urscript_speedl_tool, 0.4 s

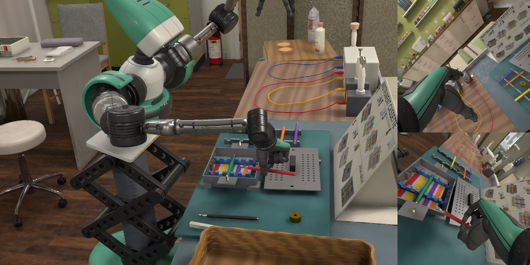R 140 678 1139, 1 100 0, 46 0 89, 0, tips 18 35 106, 19 54 108, 7 45 64, -10 42 58, -22 41 52. L 237 356 1681, 0 100 0, -93 0 38, 96, tips 15 12 123, 21 -106 124, 4 -106 125, -13 -107 122, -28 -104 102. Base. Camera 765, -3 43 90, 100 8 0

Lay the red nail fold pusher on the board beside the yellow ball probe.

speedl(in_tool([0.154, 0.213, 0.000, -0.05, 0.00, 0.93]), a=5) # right
rq_move(255) # right
set_thumb([0.000, 0.000, 0.000]) # right
set_index([0.000, 0.000, 0.000]) # right
set_middle([0.000, 0.000, 0.000]) # right
set_ring([0.000, 0.000, 0.000]) # right
set_little([0.000, 0.000, 0.000]) # right
speedl(in_tool([0.000, 0.000, 0.000, 0.00, 0.00, 0.00]), a=5) # left
rq_move(0) # left
set_thumb([0.000, 0.000, 0.000]) # left
set_index([0.000, 0.000, 0.000]) # left
set_middle([0.000, 0.000, 0.000]) # left
set_ring([0.000, 0.000, 0.000]) # left
set_little([0.000, 0.000, 0.000]) # left
set_base([0.000, 0.000, 0.000])
